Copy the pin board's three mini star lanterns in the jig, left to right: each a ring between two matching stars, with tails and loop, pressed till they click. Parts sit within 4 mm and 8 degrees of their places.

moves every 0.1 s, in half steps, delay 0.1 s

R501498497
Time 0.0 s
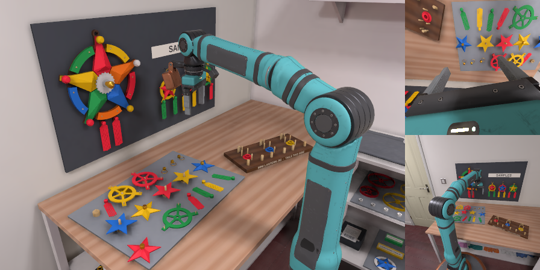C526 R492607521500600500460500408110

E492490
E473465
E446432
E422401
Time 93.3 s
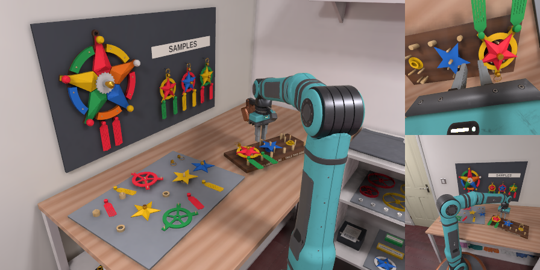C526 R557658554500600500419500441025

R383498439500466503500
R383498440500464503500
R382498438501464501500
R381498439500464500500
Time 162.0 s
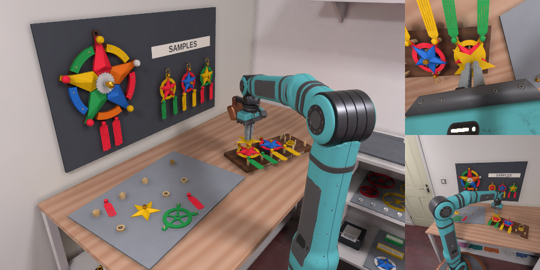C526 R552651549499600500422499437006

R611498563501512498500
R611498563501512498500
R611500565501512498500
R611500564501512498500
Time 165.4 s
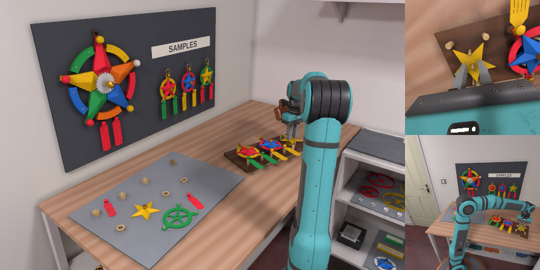C526 R603668579500600500413500450025

hold
hold
R499478497
R494460490
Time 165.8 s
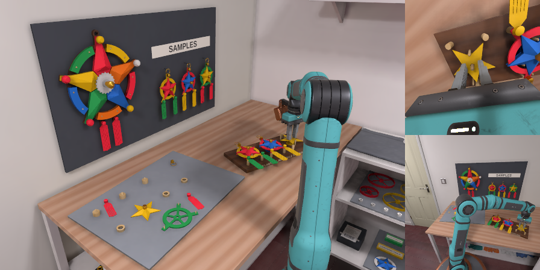C526 R603666579500600500413500450025

R472446465500498500500
R447450439500496500500
R425464417500490500500
R418480407500482500500
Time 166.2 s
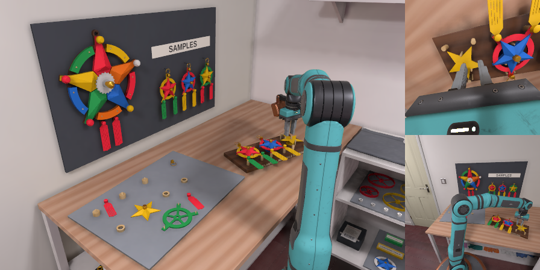C526 R595659570500600500415500448025

R414492403499474502500
R413496402499468502500
R413496402499466502500
R413496401500464500500
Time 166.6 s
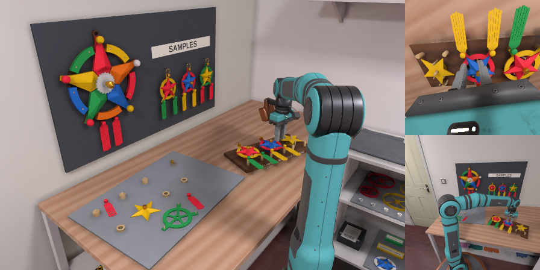C526 R579658553500600500426500433025

R413498402500464500500
R413498400500464500500
R413498401500464503500
R412498401500464503500
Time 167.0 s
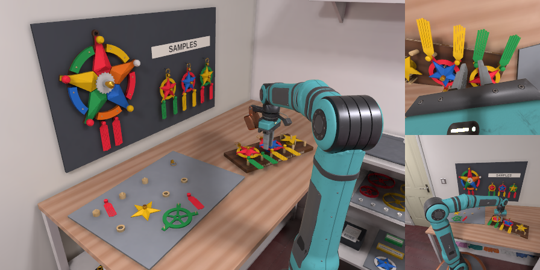C526 R563658535501600500443501418025

R413498402499464503500
R412498402498464501500
R411496402498464501500
R412498402498464501500
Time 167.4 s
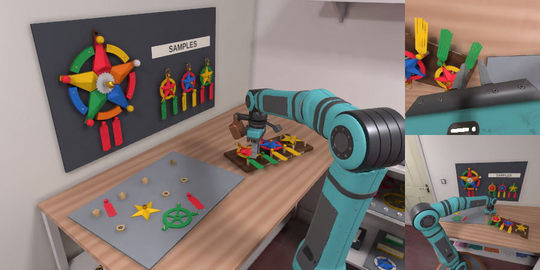C526 R547658518501600500463501407025

R412498402499464503500
R411498403501464502500
R411498402501464502500
R412498402498464502500
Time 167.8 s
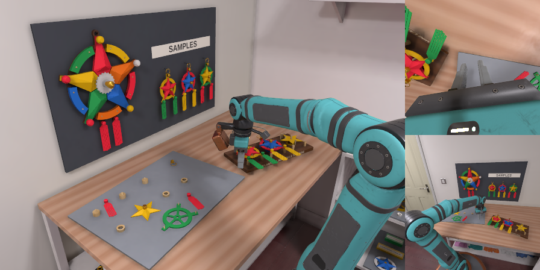C526 R530658500501600501485501401025

R413498402498464502500
R411498404498462502500
R411498403498462502500
R411498404498464502500
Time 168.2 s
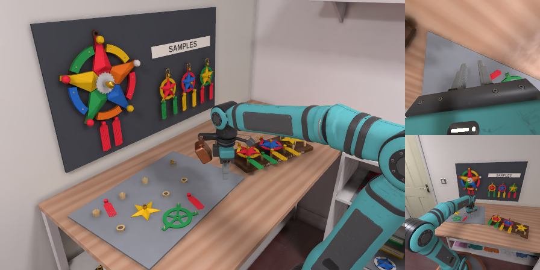C526 R514658482501600501509501400025

R412502404498468502500
R413510406498470502500
R421526413498478502500
R432542426500484502500
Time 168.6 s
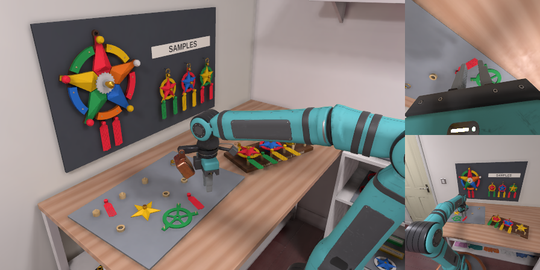C526 R499660465501600501528500404025

R454548449499492502500
R471546470
R487540487
R496534494
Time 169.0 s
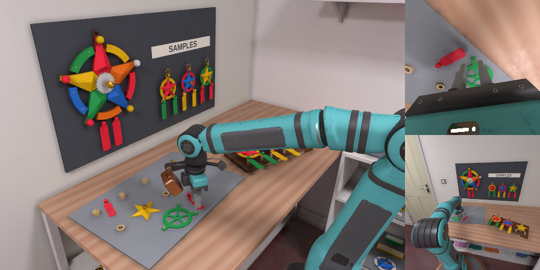C526 R492669458500600501531501405025

R499520497
hold
hold
hold
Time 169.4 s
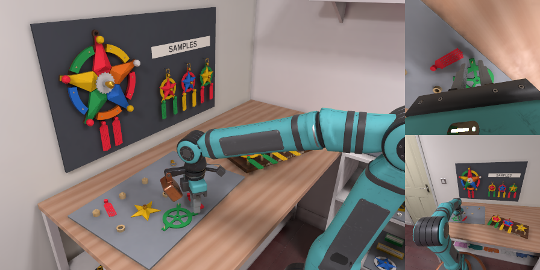C526 R492672458500600500531500405025

hold
hold
R502498501
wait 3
R502510501
R502520501
R502528501
R500526500
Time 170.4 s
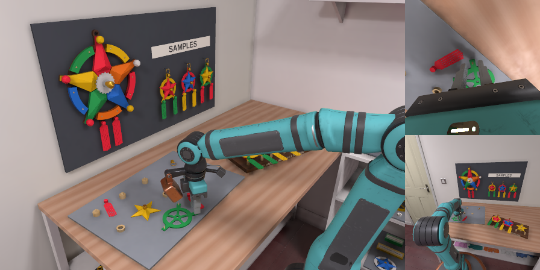C526 R492674458500600500531500405025

R500518500
R500510500
hold
hold
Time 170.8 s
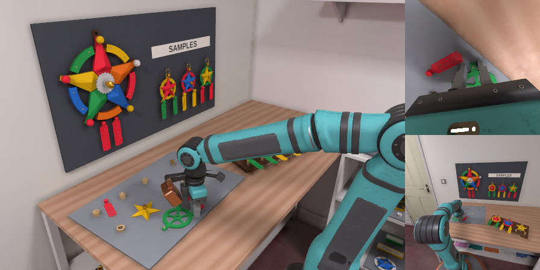C526 R492677458500600500531500405025

R503500499500500500484
hold
hold
hold
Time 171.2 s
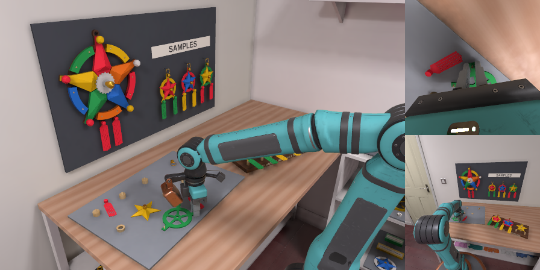C526 R492677458500600500531500405013

hold
R502500501500500500496
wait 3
R502480501
R504458501
R515428513
R531412527500502500500
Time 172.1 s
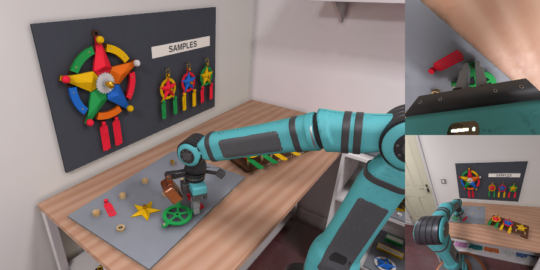C526 R492671459500600500531500405013

R555418552500512500500
R575438568500522500500
R581466577501532498500
R581482577502538499500
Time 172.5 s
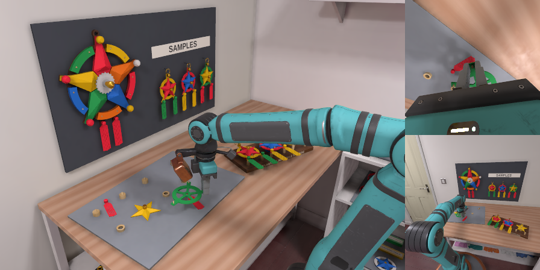C526 R504659470499600499520499402013

R577494573502542498500
R575498569502544498500
R575500569502544498500
R574500570502546498500
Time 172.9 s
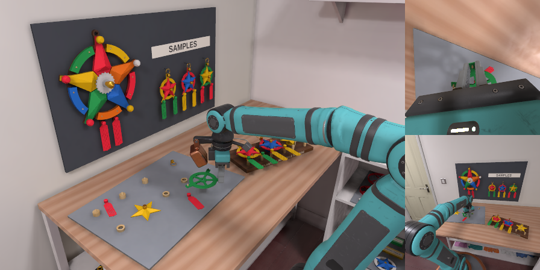C526 R517658483499600500493500400013

R575500569500546498500
R572500568500546498500
R575500570502544500500
R573500570502544499500
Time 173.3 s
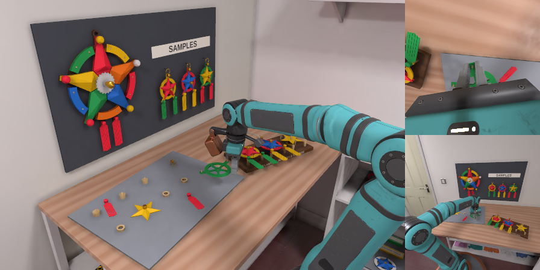C526 R531658496499600499465499406013

R575500568502544499500
R573500570501544497500
R574500569501544497500
R575500569501546497500
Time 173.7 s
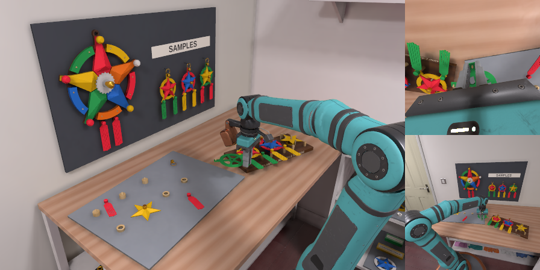C526 R544658508499600500441499420013

R574500570502546499500
R574500568502546499500
R573500568501544499500
R573500569501544498500
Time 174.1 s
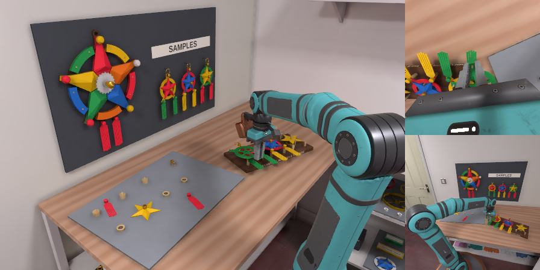C526 R559658522499600500418500443013

R573500570501544498500
R574500570501544498500
R574500569500544500500
R574500568500546500500
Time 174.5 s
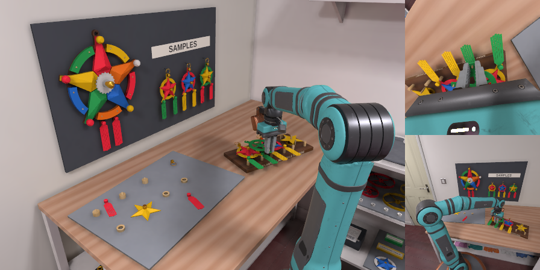C526 R570658534499600500407499464013

R572500569501546498500
R573498568501544498500
R577498570500542498500
R580500573500542500500
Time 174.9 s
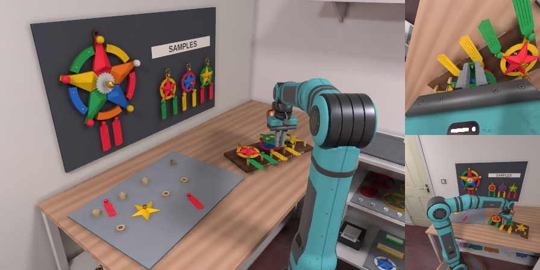C526 R583658546499600500400499492013

R580502575500536498500
R577504573500526498500
R565504559502514498500
R548506544502506500500
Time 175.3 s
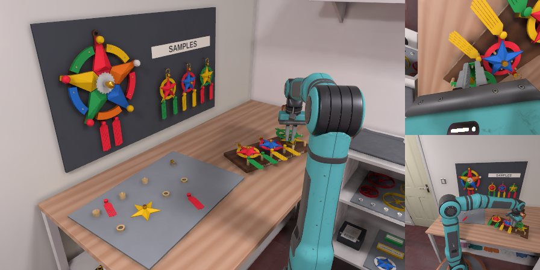C526 R597659560500600500401500510013

R531512525
R518518516
R511514507
hold
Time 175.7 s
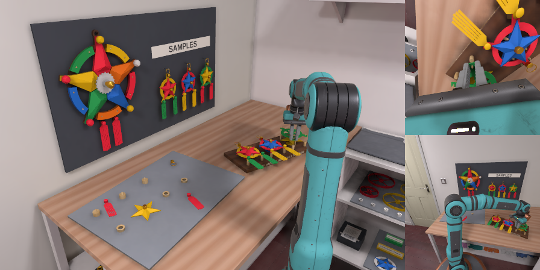C526 R601662564500600500401500511013

hold
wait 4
R500496496
hold
hold
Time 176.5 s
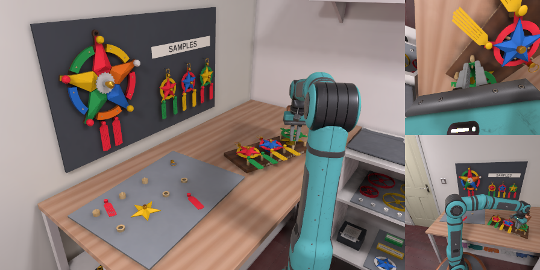C526 R602662564500600500401500511013

hold
R502502498
R500504500
R500510500
R500512498
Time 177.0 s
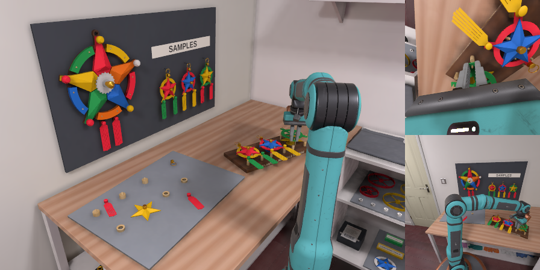C526 R601663564500600500401500511013

R502514498
R502514498500502500500
R502514498
R502514498
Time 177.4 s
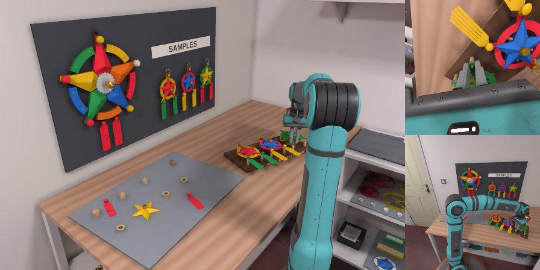C526 R602666564500600500401500512013

R500510498
R500508498
hold
hold
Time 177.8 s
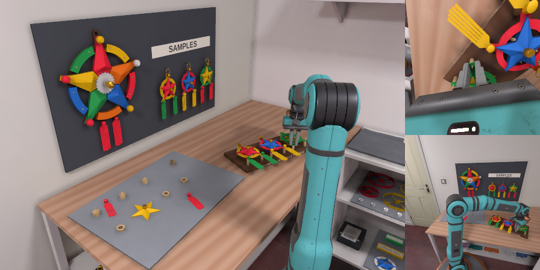C526 R601668564500600500401500512013

R502498498
hold
hold
R502498498500500500513
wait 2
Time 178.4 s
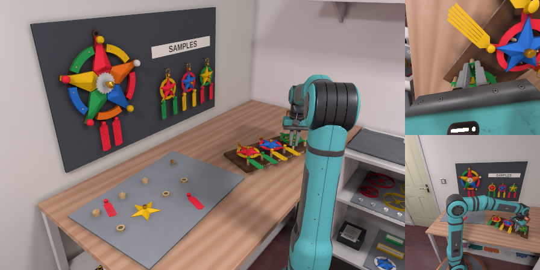C526 R602668564500600500401500512023

hold
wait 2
R498478496
R493460493500500500503
R469446475500498500500
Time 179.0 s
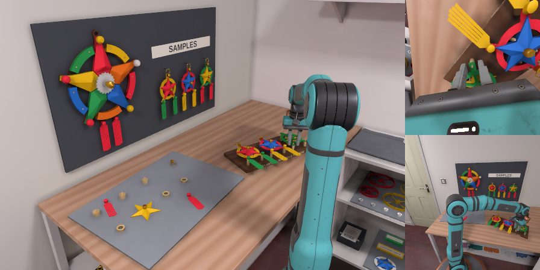C526 R601666564500600500401500512029

R443448458500496500500
R415460441500492500500
R402474432500490500500
R397488429500484500500
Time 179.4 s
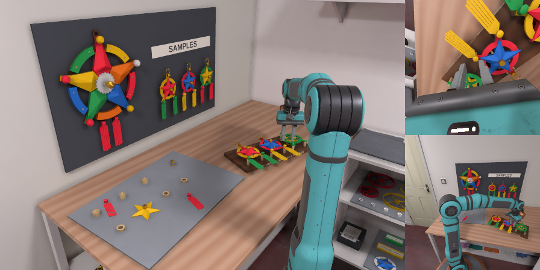C526 R588658555501600500400501508029

R396494428500480502500
R396498427500478502500
R395498428500476502500
R393498426500476502500
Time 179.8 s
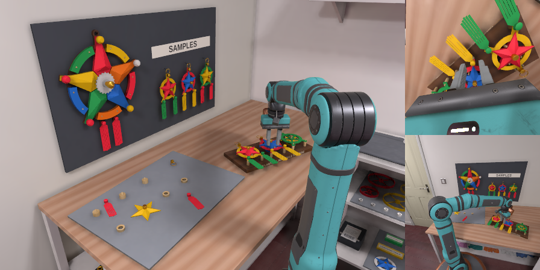C526 R569658542501600500400501494029

R394498426500474502500
R395498427500474502500
R395500427498474502500
R395500428498476502500
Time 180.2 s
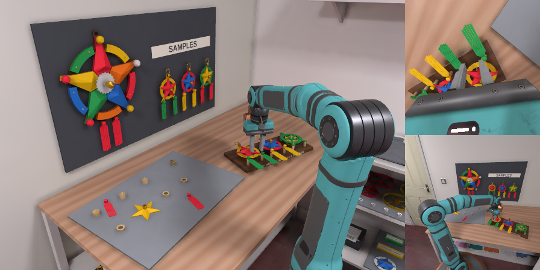C526 R549658529501600500402501478029

R395500427500476502500
R395498427499476502500
R393498426499476502500
R394498427499474502500
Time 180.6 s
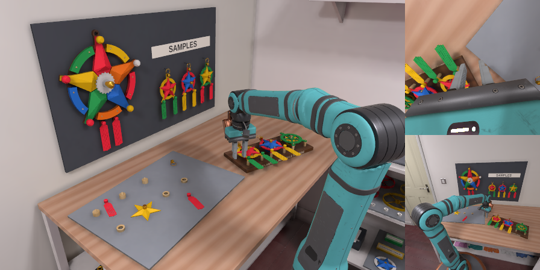C526 R530658516501600500407501464029

R393498428499474502500
R394498427499474502500
R395498428499476502500
R393498428499476502500
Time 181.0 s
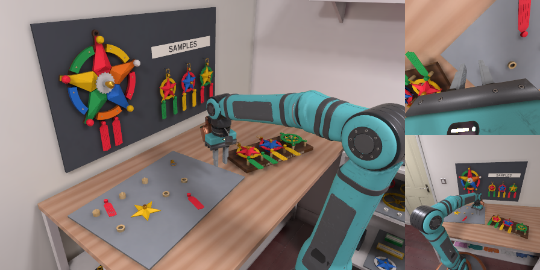C526 R511658503501600500414501449029

R393498430499476502500
R394498429499476502500
R394498428499474502500
R394500427499474502500
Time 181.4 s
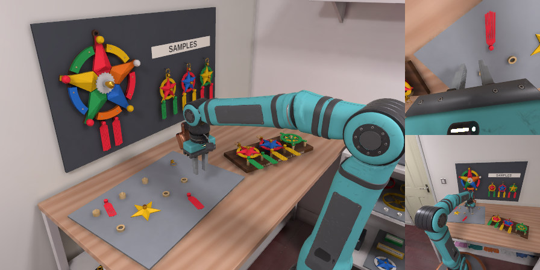C526 R491658490501600501423501436029

R394500428499474502500
R393498428499476501500
R393498429499476501500
R394502429499478501500
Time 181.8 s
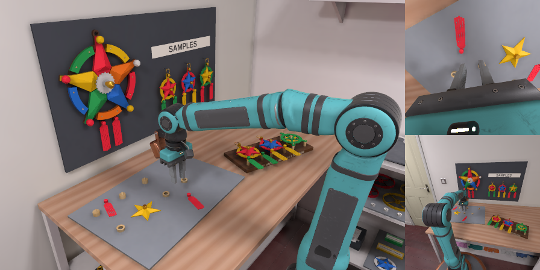C526 R472658477501600501434501425029

R395508429500482503500
R403520435500488503500
R416530444498492501500
R441536461
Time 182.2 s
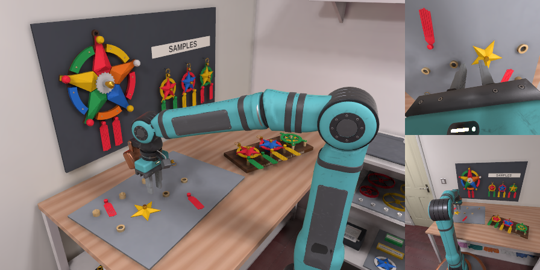C526 R454661465501600501441501419029

R464538477498498501500
R483536487
R494532495
R499520498
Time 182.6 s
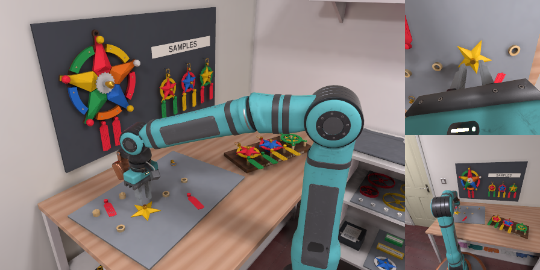C526 R449668462500600500442501419029

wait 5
R503498500
hold
hold
hold
R500506500
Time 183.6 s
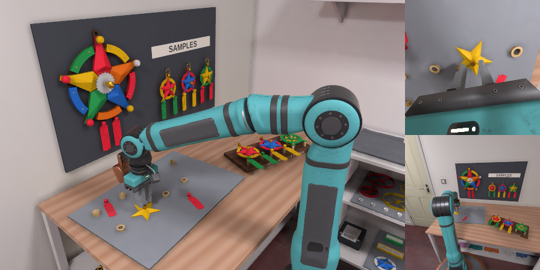C526 R449669462500600500442500419029

R500512500
R500520500
R502518499
R502514499
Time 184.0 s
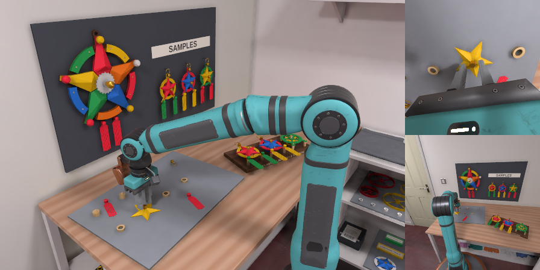C526 R449672462500600500442500419029

R502508499
hold
hold
R500498500500500500478
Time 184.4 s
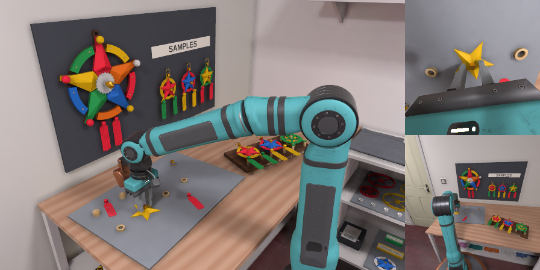C526 R449674462500600500442500419029

hold
hold
hold
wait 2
R503478500
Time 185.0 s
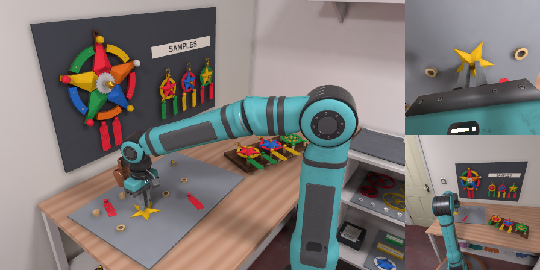C526 R449674462500600500442500419013

R506456501
R517428510
R532416521
R556420541
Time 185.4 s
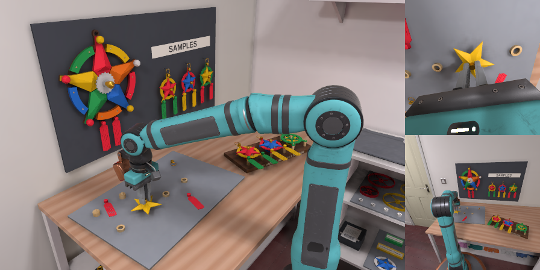C526 R451663464500600500442500419013

R578438558500502500500
R594462570500504500500
R601480575502506499500
R603492576502508499500
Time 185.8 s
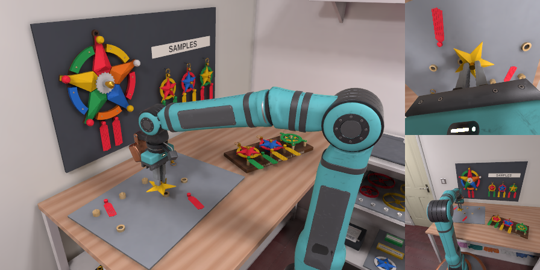C526 R466655476499600500440499420013

R605498577502510499500
R604498577502510499500
R605500578502510499500
R605500577502510499500
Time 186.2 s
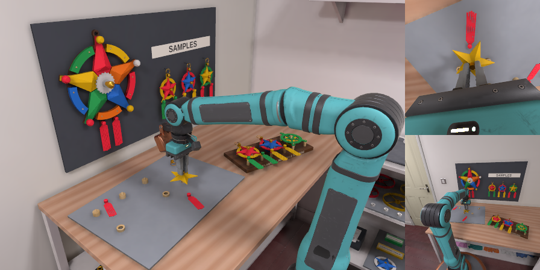C526 R485655490499600500435499424013

R604500577502510499500
R604498576502508499500
R604498576501508499500
R603500576501510499500
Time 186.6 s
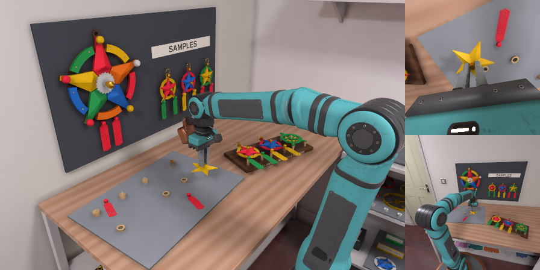C526 R504654504499600500431499427013

R604500578501510499500
R604500577501510499500
R604498577501510499500
R604500577500510497500
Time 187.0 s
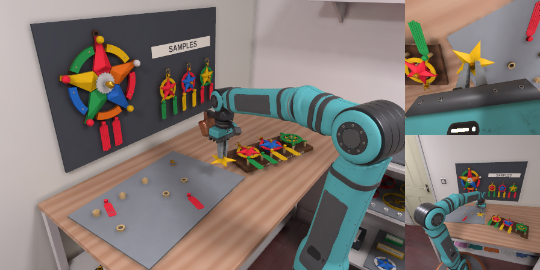C526 R522654518499600500427499432013

R605500578501510496500
R605500578501510499500
R605498578501510498500
R603498576501508498500
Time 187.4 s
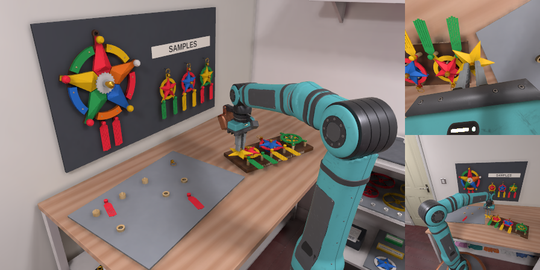C526 R541654532499600500422499437013

R605500577501508498500
R603500576501510498500
R604500578501510498500
R603500576501510498500
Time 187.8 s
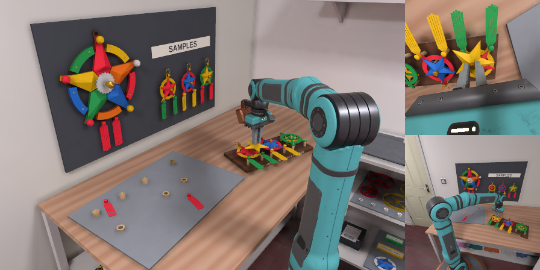C526 R560654546499600500419499442013

R605500577501510498500
R604500575501510498500
R605498577501510498500
R603498576501508498500
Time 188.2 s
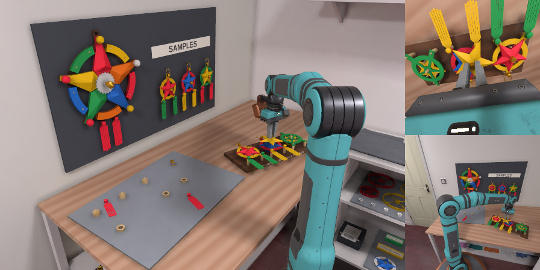C526 R581654562499600500415499448013

R603500576501506498500
R596502570501504498500
R586504563
R568506549501502498500
